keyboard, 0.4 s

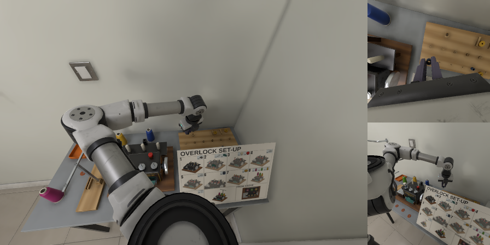R 24 541 452, -13 97 21, 85 0 53, 13. Base. Camera 715, 0 72 69, 100 0 0

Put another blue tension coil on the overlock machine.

> a68 r24 s59 x13
